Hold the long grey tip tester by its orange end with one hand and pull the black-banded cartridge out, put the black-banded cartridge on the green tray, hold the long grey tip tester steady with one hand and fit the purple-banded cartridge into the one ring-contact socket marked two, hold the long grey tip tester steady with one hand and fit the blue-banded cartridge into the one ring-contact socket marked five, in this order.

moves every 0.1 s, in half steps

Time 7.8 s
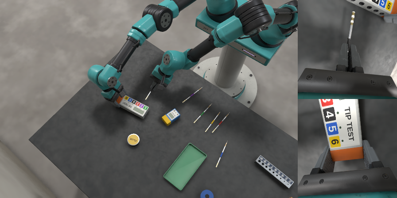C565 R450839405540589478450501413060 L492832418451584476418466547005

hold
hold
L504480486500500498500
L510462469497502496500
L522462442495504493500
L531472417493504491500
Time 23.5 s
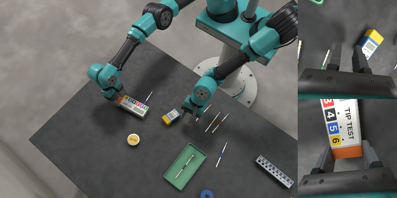C565 R450838405539589478449501414060 L532827372466589470414483548027

L583500434495498489500
R500506498 L586500433493498489500
R500510498 L585502435493498491500
L583500434495498491500
R500512500 L586500433495498491500
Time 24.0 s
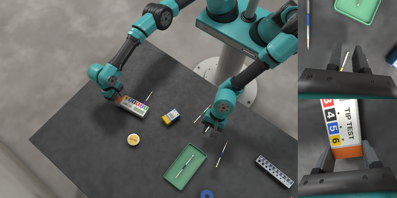C565 R450838405540589478449501414060 L555827354474590465412493547027

L581500434495498491500
L579502438495496491500
L561512452495498493500
L538518471497498496500
L516514486
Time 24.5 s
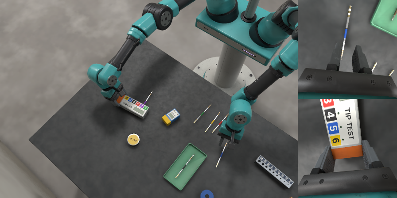C565 R450838405540589478449501414060 L571830342480590461411499545027

hold
hold
hold
R500508500 L501518496500502498500
R500506500 L501534494
R500504498 L501538494500502500500
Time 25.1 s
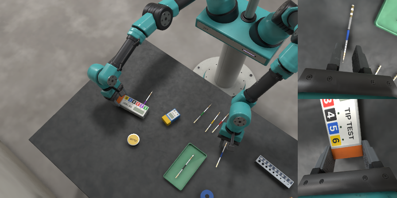C565 R450838405540589478449501414060 L571833341480590462411500546027

R500502500 L501530496
L500524498500502500500
L500512500
L500504498
hold
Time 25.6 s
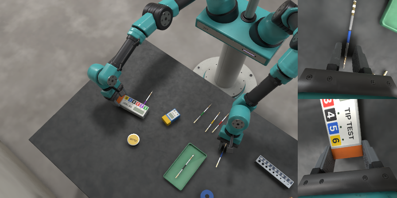C565 R450838405539589478449501414060 L571839341480590462412500547027

hold
L500502500500500500473
hold
hold
hold
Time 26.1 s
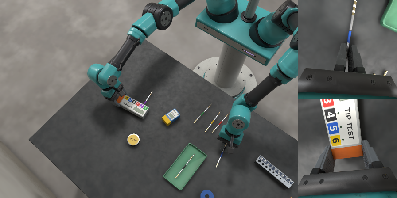C565 R450838405539589478449501414060 L571839341480590462412500547005

hold
hold
hold
hold
L498482502
L491460507502500502500
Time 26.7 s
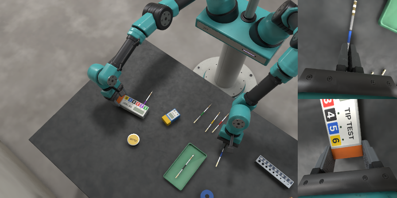C565 R450838405539589478449501414060 L571836341479590462412500547005

L477442521501500504500
L458440541503500504500
L440458561505500507500
L428486575505502507500
L423500579505502507500
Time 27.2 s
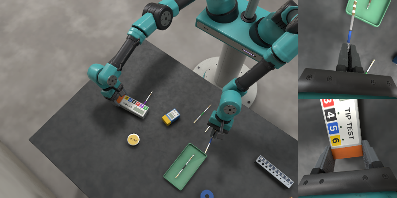C565 R450838405539589478449501414060 L557826355474590465412493547005

L421500582505502509500
L423500581505502509500
L421500580505502509500
L423500579505502509500
L423500581505502509500
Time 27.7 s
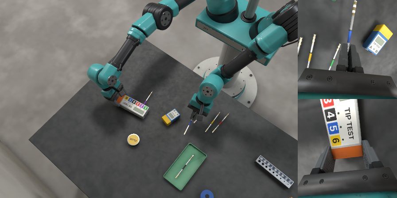C565 R450838405539589478449501414060 L536826377467589469414485548005

L421502582505502507500
L423500581505502507500
L423500581505502509500
L423500581505502509500
L423500579505502509500
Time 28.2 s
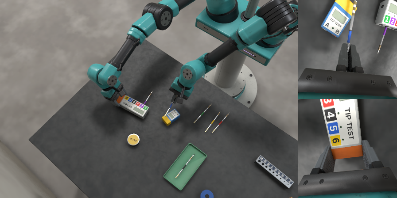C565 R450838405539589478449501414060 L515826399461588474416477548005

L423500579505502509500
L421500580505502509500
L423500581505500507500
L428504575505500507500
L437512566505502507500
